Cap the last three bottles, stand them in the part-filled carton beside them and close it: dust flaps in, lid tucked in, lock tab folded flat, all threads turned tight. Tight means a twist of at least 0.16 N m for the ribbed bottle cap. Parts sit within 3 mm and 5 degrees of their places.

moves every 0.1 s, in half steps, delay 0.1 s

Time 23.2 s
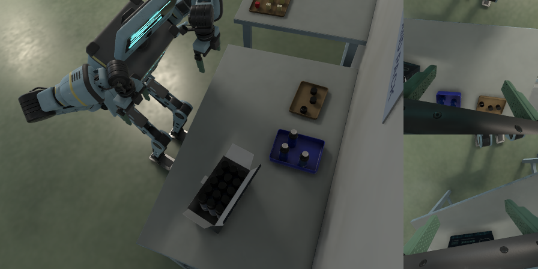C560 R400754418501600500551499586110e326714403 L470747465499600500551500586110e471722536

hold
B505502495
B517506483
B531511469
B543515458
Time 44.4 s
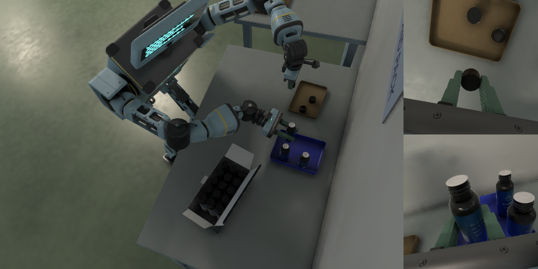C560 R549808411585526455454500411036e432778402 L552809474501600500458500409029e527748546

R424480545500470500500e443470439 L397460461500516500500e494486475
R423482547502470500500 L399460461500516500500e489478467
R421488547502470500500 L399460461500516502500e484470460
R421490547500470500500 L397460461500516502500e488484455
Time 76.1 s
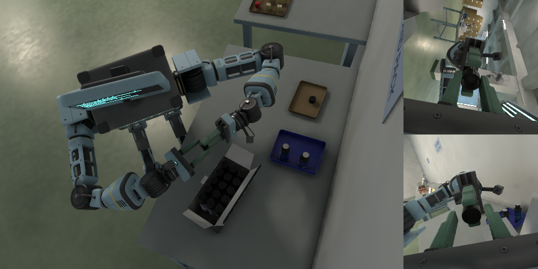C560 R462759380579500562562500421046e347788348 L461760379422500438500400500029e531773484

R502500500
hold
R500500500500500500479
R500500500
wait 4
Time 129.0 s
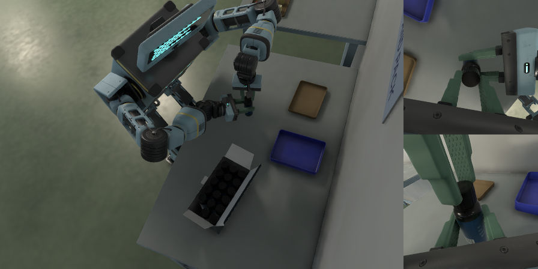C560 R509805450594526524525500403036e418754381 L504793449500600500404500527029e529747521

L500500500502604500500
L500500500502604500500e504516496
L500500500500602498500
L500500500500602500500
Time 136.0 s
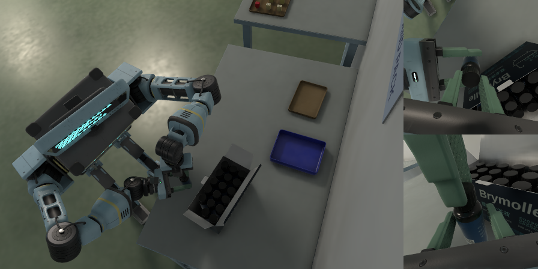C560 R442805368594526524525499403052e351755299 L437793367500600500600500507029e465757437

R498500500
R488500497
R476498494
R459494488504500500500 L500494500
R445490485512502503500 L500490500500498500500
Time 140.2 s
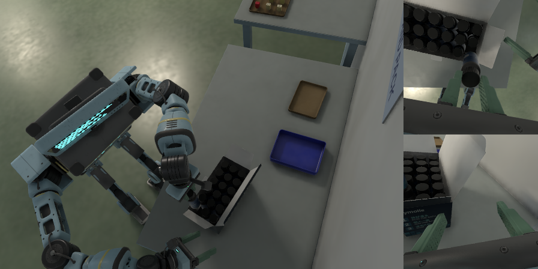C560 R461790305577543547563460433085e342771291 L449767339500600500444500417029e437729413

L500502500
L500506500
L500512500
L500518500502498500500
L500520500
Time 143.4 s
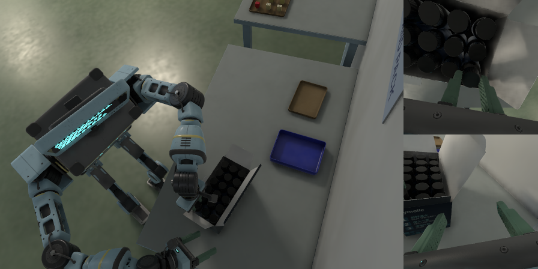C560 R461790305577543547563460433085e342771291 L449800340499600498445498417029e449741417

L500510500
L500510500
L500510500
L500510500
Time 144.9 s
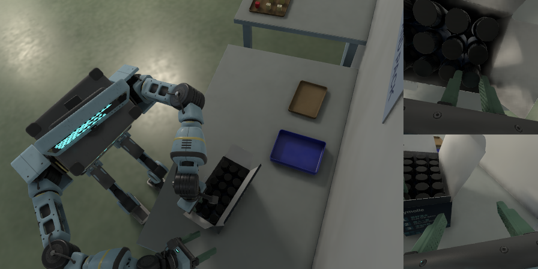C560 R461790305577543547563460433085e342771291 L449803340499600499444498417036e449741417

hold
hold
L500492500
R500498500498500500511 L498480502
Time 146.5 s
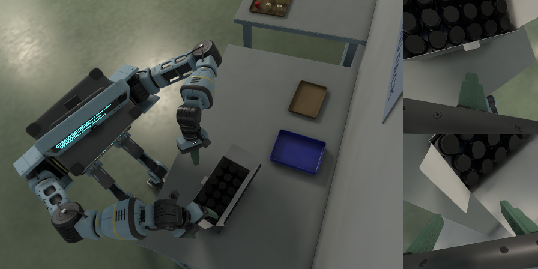C560 R459784318537593501574470560096e362743314 L451792380497589454411476460000e465754480

R500524518470466523500 L577506581464532479500
R505538509485482513500 L588506566464532477500
R506550499495492506500 L598504547466528477500
R507552495 L602504531466526475500
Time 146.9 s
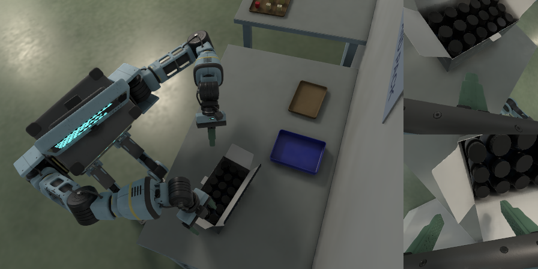C560 R459789323522596486556499583096e370745325 L468794398495573432402484489000e455769509

R504542496 L583512510472520477500
R502530496 L559520491481512484500
R502514498 L530520479491508491500
L508518475
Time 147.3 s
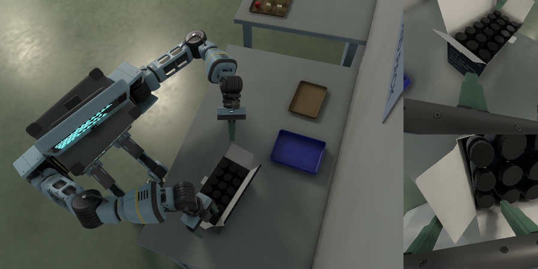C560 R460797322522597486555500583096e372749323 L485796402495560420400497505000e453773513

R500500500 L498512482
Re500492504
hold
hold
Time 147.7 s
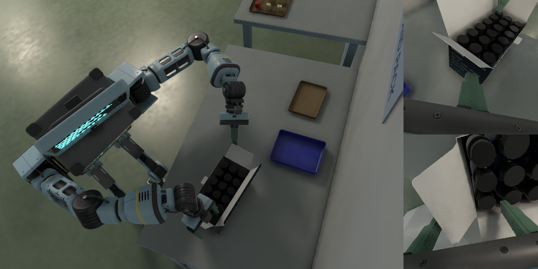C560 R460799321522597486555500583096e372749324 L487799398494558418400500507000e455773510

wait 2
R500502500
R498506500
R498510500
R498510500
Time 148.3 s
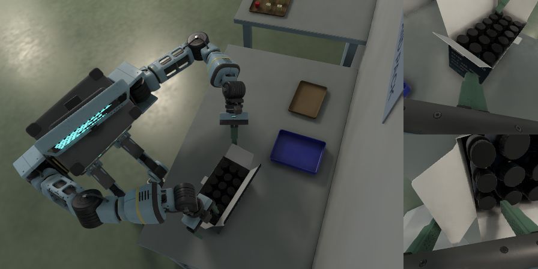C560 R460799321522597486555500583096e371749323 L487799398494558419400500507000e455773510

R498510500
R500510500
R500512500
R500512500
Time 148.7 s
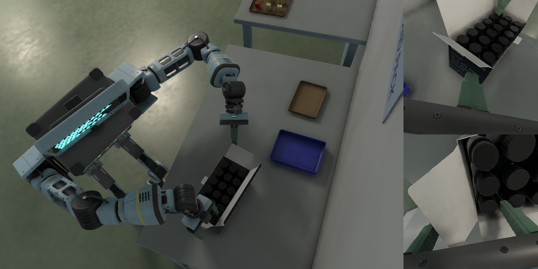C560 R460801321522597486555500583096e371749323 L487799398494558419400500507000e455773510

R500510500
R500508500
hold
R500502500
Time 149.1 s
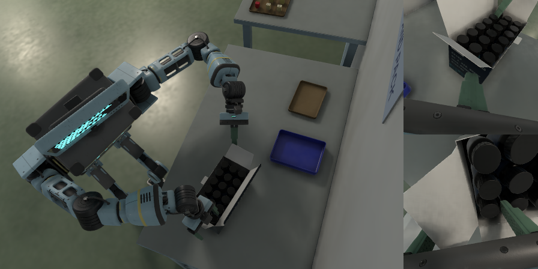C560 R460804321522597486555500583096e371750322 L487799398494558419400500507000e455773510

hold
hold
R500500498
R498500498
R498500498
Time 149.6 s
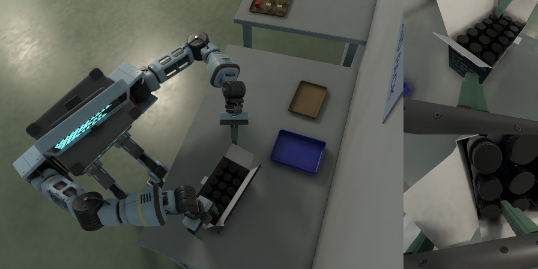C560 R460804321522597486555500583096e371751322 L487799398494558419400500507000e455773510

R498498496
R498498496
R496498496
hold
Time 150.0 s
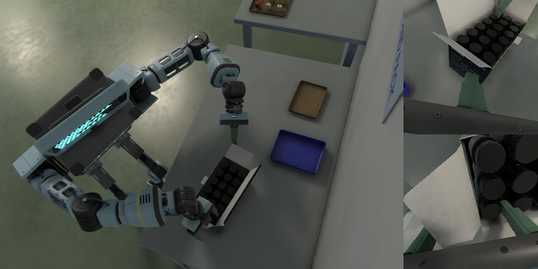C560 R460804321522597486555500583096e371750321 L487799398494558419400500507000e455773510

R498498496
R498496496
hold
R498498498
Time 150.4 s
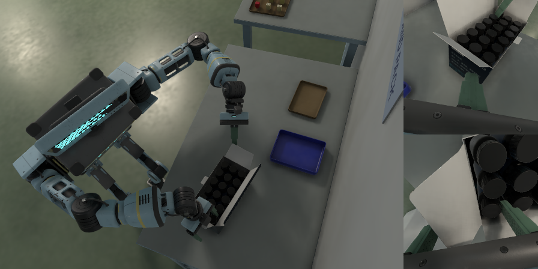C560 R459803320522597486555500583096e370750321 L487799398494558419400500507000e455773510

hold
hold
L500500500
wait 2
R500498500
R502498502
hold
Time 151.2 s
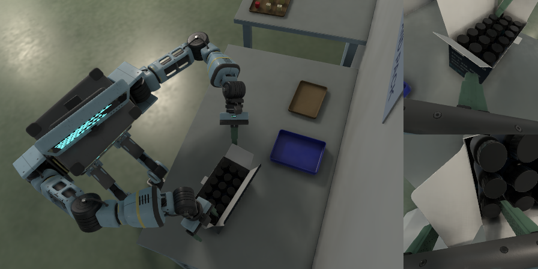C560 R459803320522597486555500583096e370750321 L487799398494558419400500507000e455773510

R502498504
R504496504
R504492504
R502486504
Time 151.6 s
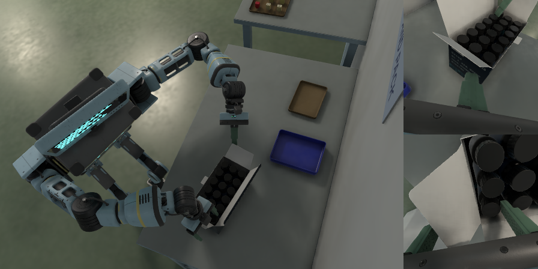C560 R460802321522597486555500583096e371750322 L487799398494558419400500507000e455773510

R500480502
R500480500
R500486500
R500492500
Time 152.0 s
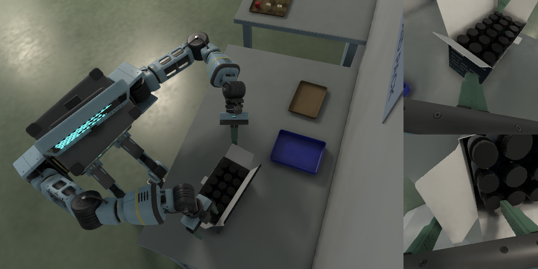C560 R460799321522597486555500583096e371749323 L487799398494558419400500507000e455773510

R500496500
hold
hold
R498488502 L483500507498496500500
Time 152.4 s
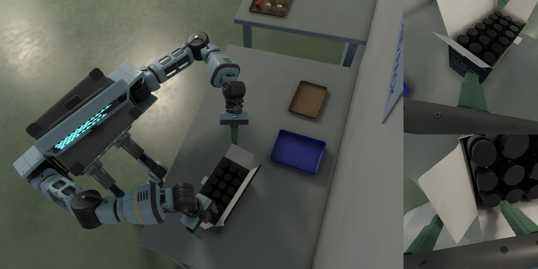C560 R460797321522597486555500583096e371748323 L487799398494558419400500507000e455773510

R496474502 L463500515498494500500
R494458501504506496500 L434500524496490500500
R492452497513516489500e479474486 L411500526494486499500
R491466485526532478500e462478458 L407498506494488497500
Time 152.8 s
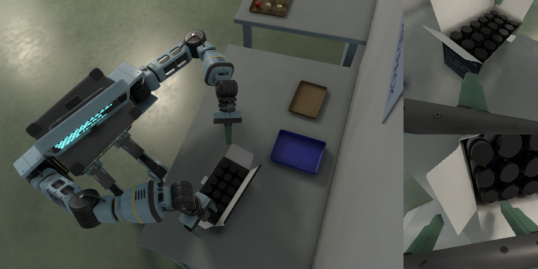C560 R459794321522597486556499583096e370746323 L481799400497557418400500504000e450774517

R492482475541548470489 L418494475497492492533
R493498467555558467500 L436490432501498486500
R495506463565562466500 L451488401504504482500
R495506461573562470500e429540423 L460484386504506480500e579466387
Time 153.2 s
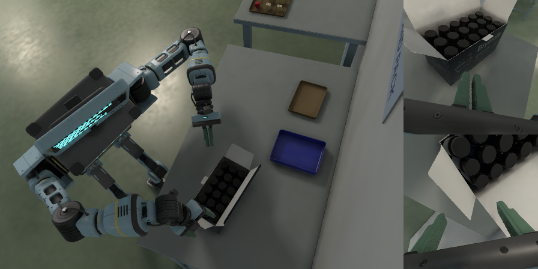C560 R457787317540591504576464554085e359745310 L461797396507554416400507496014e449774517

R493506463579558475500e434548434 L460482382502506478500e574456370
R491502465582554481500e439558442 L460480382502506478500e559460361
R491504463584548485500e448568453 L464484384504504480500e547466358
R495502465583540489500e459572464 L472484385505500484500
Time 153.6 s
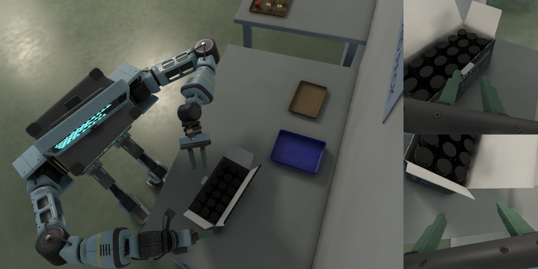C560 R456788309564571529577437487085e344756295 L452794370511555417403523502033e465767490

R499506472579532493500e474568476 L486486388505494492500
R511508487558520497500 L519488397501480510500
R524514502538512499500 L550492408500466526500
R529514513518506500500 L569502420497458536500e495508419
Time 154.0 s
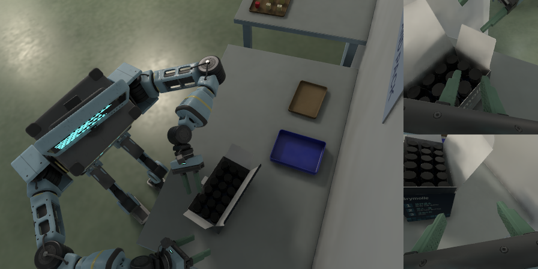C560 R456789302576546546564456438085e338769290 L450791345518557420404526497033e469761461

R521512512 L573510430497458536500e494512433
R511506507 L555524451498468526500e496514453
L533534473497480516500
L517532487
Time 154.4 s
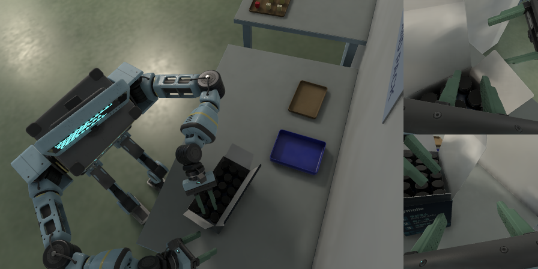C560 R461791305577542547563461433085e342772291 L463792331526561425404505471033e468763445

L509526495
hold
L500504500
hold
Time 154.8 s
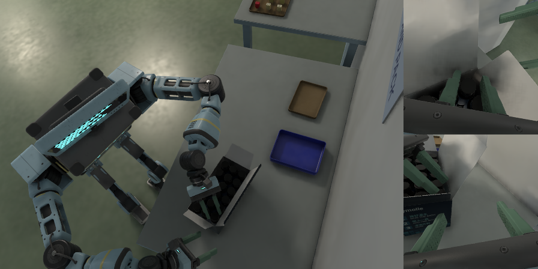C560 R461792305577542547563461433085e342773291 L466799328527561426406500465033e468766444

hold
L500502500
L500504500
L500504500
L500506502
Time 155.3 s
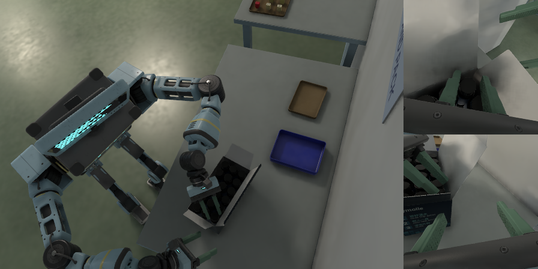C560 R461792305577543547563461433085e342772291 L466799328527561426406500465033e468767444

L500508502
L500508500
L500508500
L500508500
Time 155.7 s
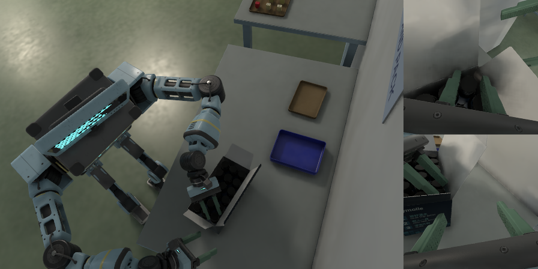C560 R461792305577543547563461433085e342772291 L466801328527561426406500465033e468767444

L500508500
L500508500
L500508500
hold
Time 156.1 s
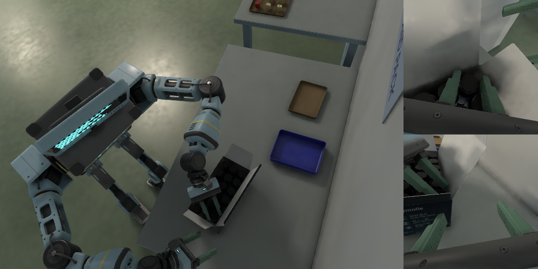C560 R461792305577543547563461433085e342772291 L466802328527561426406500465033e468768444

L500502500
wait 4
L500502500
L500504498
hold
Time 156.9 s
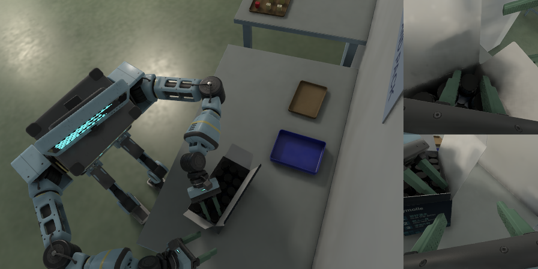C560 R461792305577543547563461433085e342772291 L466803328527561426406500465033e468769444

L500500500
hold
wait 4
L500500500500500500494
hold
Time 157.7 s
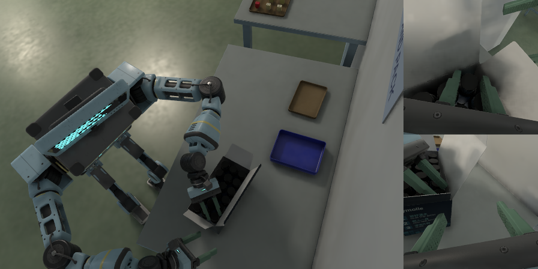C560 R461792305577543547563461433085e342772291 L466803328527561426406500465033e468769444

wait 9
L500498500
L500496500
L500496498
L500496498498500502500
hold
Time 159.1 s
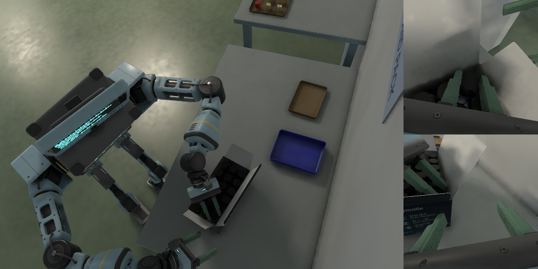C560 R461792305577543547563461433085e342772291 L466803328527562426406500465029e468769443

L500500500498500500500
L498500498498500500500
L500502500
L500502500
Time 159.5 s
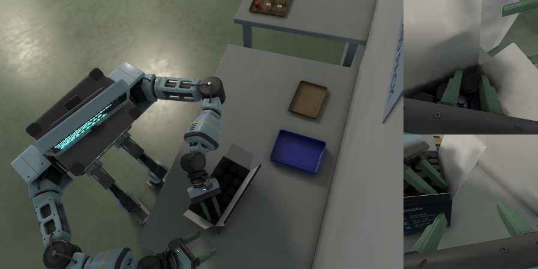C560 R461792305577543547563461433085e342772291 L466803328527561425406499465029e468769444

hold
hold
L498500500500500500503
hold
hold
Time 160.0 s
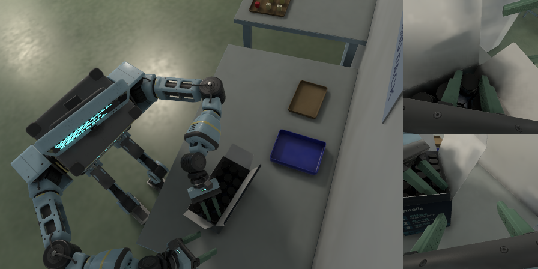C560 R461792305577543547563461433085e342772291 L466803328527561425406499465029e468770444

hold
hold
L500498502
L500496500
L500492500
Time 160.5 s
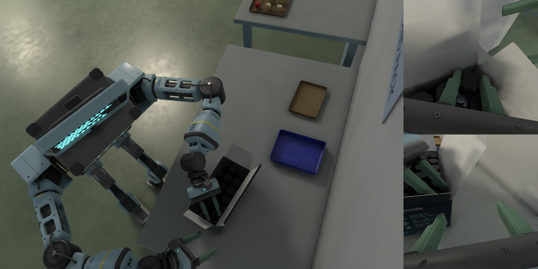C560 R461792305577543547563461433085e342772291 L465803328527561425406499465032e469770444

L500490500
L500486500
L502482500
L500484500
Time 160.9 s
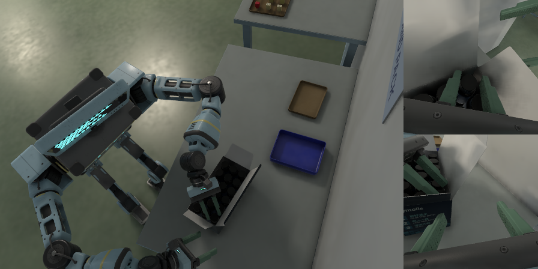C560 R461792305577543547563461433085e342772291 L466800328527561425406499465032e468769444

L500490500
hold
hold
R500496500 L500498500
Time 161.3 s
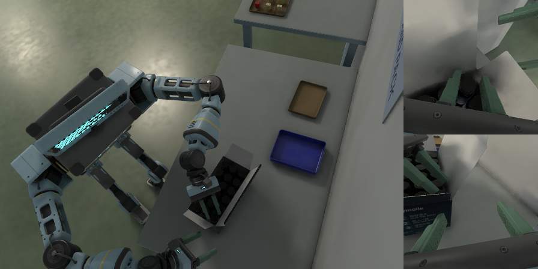C560 R461792305577543547563461433085e342772291 L466798328527561425406499465032e468767444

R496480498 L496488504
R491458493 L493476511
R483430490 L495466534500504500500
R479410488 L503460558500508500500
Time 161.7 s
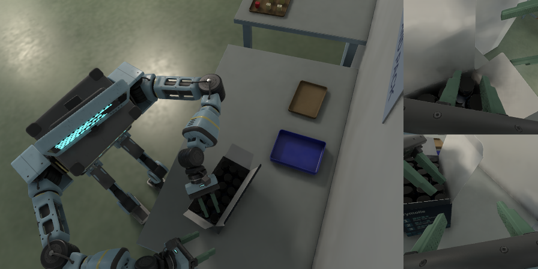C560 R459785304577542547563461433085e341770291 L465795330527561425406499466032e468766445

R483422490e496474500 L520464584500512500500e507484595
R489446493e502494500 L533472603500518500468e503492619
R494476497500500500500 L538476614500520500500
R500492500 L540476616498520500500
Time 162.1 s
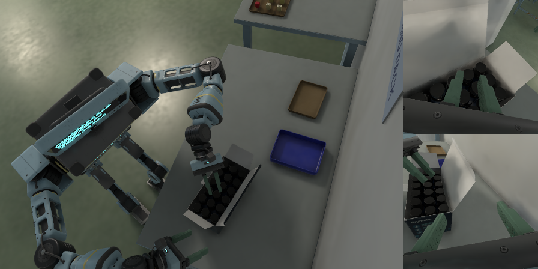C560 R456770302577543547563461433085e340765291 L469787349519560422403499476018e470764464

Re496472502 L540478616500520500500e490514571
R500500500 L540478616500520500500
L540478618496520500500
L540480616496520500500
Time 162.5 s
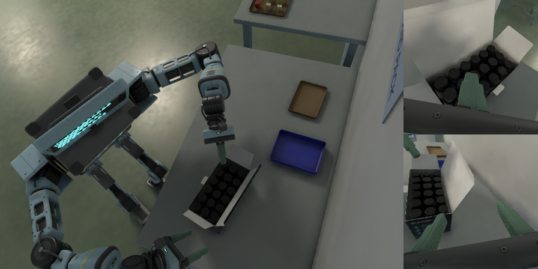C560 R456770302577542547563460433085e339761291 L478782375507559420400499490000e465768490

L538478610498520500500
L535480602498518500500
L527484577498514500500
L518490550500508500500
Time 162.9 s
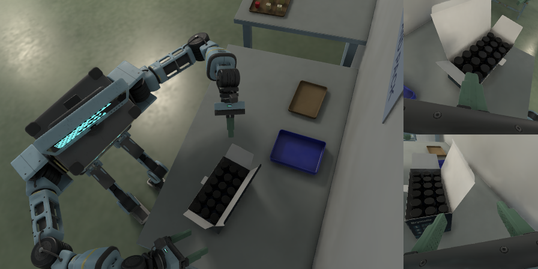C560 R456770302577542547563460433085e339761291 L486777398497557418400499503000e457771507

L508496523500504500500
hold
hold
hold
hold
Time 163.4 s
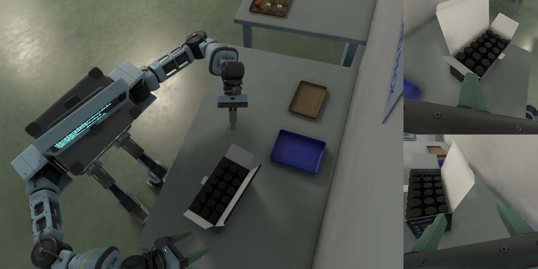C560 R456770302577542547563460433085e339761291 L487776403494557418400500506000e454771510

R498516498 L500516502
R498538496 L500538502
R499564494 L500564500502498500500
R502578496500498500500 L498580496
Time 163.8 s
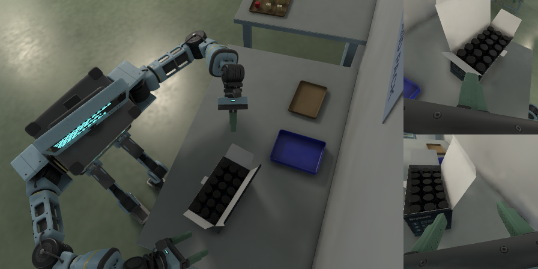C560 R456776301577542547563460433085e338764290 L487782403495557418400500506000e454772512

R514574505 L497576486
R525556514 L498560476
R525534516e521512510 L498540474
R519518512e519502508 L498522478
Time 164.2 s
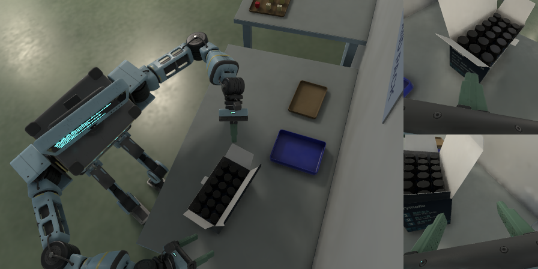C560 R459789302577542548563460433085e341773291 L487796400495558418400500506000e453775512

R511506507 L499508488500500498500
hold
L500498500
hold
